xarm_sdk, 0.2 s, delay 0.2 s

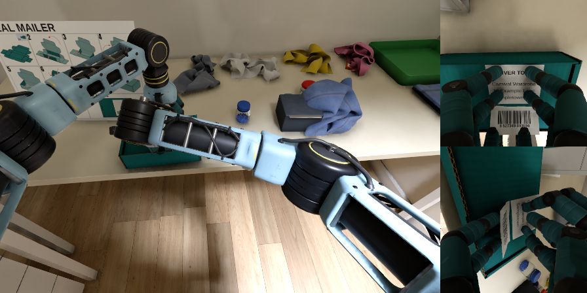R 533 174 880, 64 10 -76, 76 11 65, 31, tips 18 -23 131, 19 23 131, -19 23 131, -19 -24 131. L 602 178 861, 4 1 -100, 15 -99 0, 26, tips 18 21 131, 19 -21 131, -19 -22 131, -19 21 131. Base. Head 2 50. Camera 128 4 1306, 64 2 -77, 4 -100 0
right.set_servo_cartesian([532.6, 173.9, 880.3, 139.8, -0.1, 98.5])
right.set_gripper_position(233)
right.move_thumb(18.4, -23.4, 130.8)
right.move_index(18.6, 23.4, 131.1)
right.move_middle(-18.6, 23.4, 131.1)
right.move_ring(-18.6, -24.2, 130.9)
left.set_servo_cartesian([602.0, 178.5, 860.5, 180.0, -2.1, 8.6])
left.set_gripper_position(200)
left.move_thumb(18.1, 21.2, 131.3)
left.move_index(18.6, -21.3, 131.1)
left.move_middle(-18.6, -21.6, 131.4)
left.move_ring(-18.6, 21.3, 131.2)
base.move(0.0, 0.0, 0.0)
head.move(2.0, 49.9)

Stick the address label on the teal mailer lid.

right.set_servo_cartesian([524.2, 172.4, 879.6, 139.9, -0.2, 98.5])
right.set_gripper_position(235)
right.move_thumb(18.4, -23.5, 130.8)
right.move_index(18.6, 23.7, 131.2)
right.move_middle(-18.6, 23.1, 130.7)
right.move_ring(-18.6, -23.8, 130.8)
left.set_servo_cartesian([602.3, 177.5, 852.0, 179.6, -2.1, 8.7])
left.set_gripper_position(196)
left.move_thumb(18.1, 21.2, 130.3)
left.move_index(18.6, -21.0, 131.0)
left.move_middle(-18.6, -12.2, 129.3)
left.move_ring(-18.6, 21.6, 130.2)
base.move(-0.1, 0.1, 0.0)
